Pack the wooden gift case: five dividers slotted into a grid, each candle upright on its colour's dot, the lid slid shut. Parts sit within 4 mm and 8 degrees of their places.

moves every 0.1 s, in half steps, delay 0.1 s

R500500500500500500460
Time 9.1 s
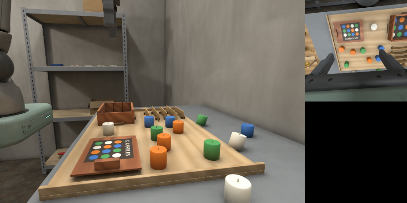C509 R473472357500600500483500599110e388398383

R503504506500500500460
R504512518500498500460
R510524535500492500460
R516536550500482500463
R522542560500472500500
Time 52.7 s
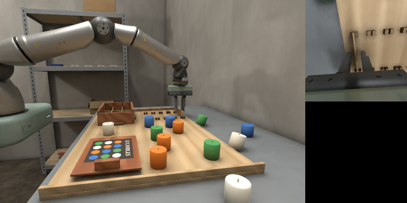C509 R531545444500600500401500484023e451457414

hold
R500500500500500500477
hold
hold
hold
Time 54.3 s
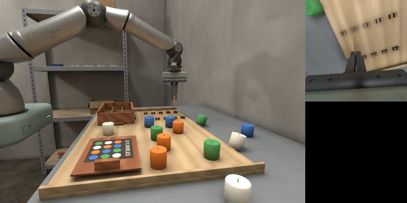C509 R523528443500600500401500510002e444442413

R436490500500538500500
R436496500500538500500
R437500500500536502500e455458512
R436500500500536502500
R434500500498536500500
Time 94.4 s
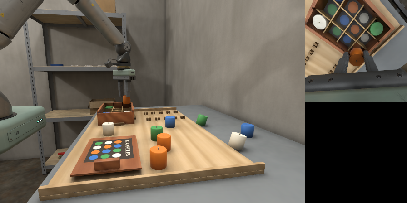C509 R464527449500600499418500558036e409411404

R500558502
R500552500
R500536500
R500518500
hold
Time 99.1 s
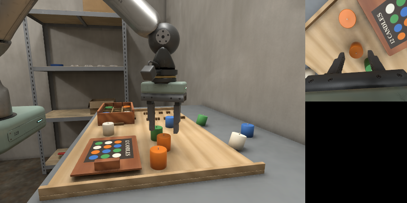C509 R506537354500600500406500535056e435422362

R500520500
R500512500
R500504500
hold
R500500500500500500460
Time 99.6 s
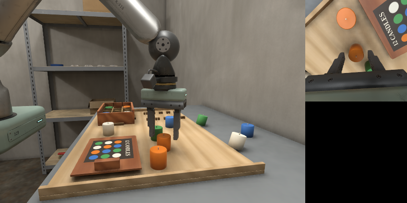C509 R506541354500600500406500535056e437424361

R500500500500500500460
R500500500500500500461
hold
R500498500
R500486500
R500468502
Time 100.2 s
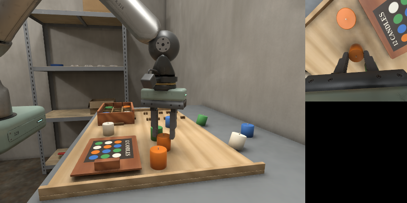C509 R506540354500600500406500535037e437424361

R495442509
R488426520
R473430544
R460446566
R450466583
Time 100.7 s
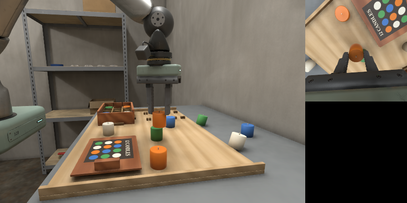C509 R502524361500600500406500535037e428416364

R445484592
R443496594
R443500594
R443500594
R444500596
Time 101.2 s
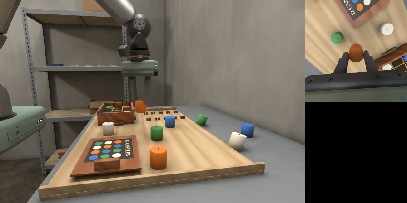C509 R487521386500600500406500535037e417408374

R443500594
R443500594
R443498594
R443500594
R445500594
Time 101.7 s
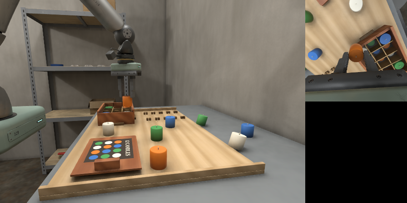C509 R472521412500600500406500535037e409405382

R445500594
R447502589
R452506581
R467510557
R480514533e499506522
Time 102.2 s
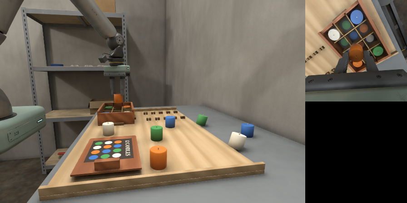C509 R458522436500600500406500535037e405405390

R492510513
hold
hold
hold
hold
R502502498
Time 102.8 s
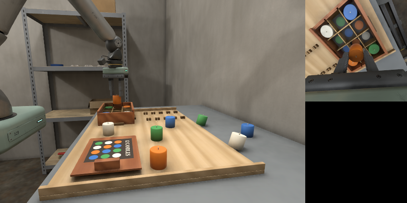C509 R456524439500600500406500535037e405406393

R502506498502500500500
R500518498
R500530500
R500548502
R500560500
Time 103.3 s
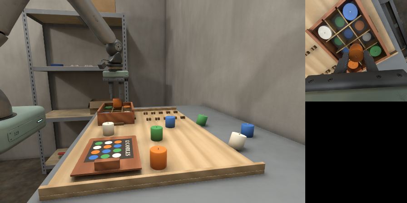C509 R456529438500600501406500535037e406407394

R500554500
R500536500
R500518500
hold
hold
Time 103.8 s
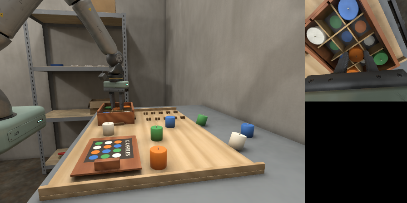C509 R456539438500600501406500535037e412411399

hold
R500500500500500500510
R500500500500500500507
hold
hold
R500492500
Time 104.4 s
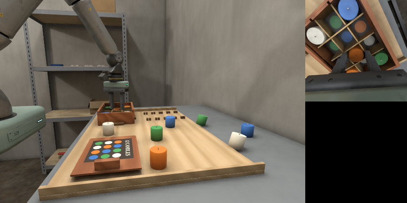C509 R456539438500600501406500535044e413411399

R500480500
R504468498
R509462495
R526464483500496500500
R552476467500492500500
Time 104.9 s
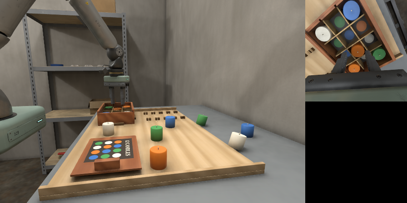C509 R458532438500600501406500535044e410409396

R577488456500490500512
R586496449498490500500
R590500446498488500500
R592502446500488500500
R590504446500488500500
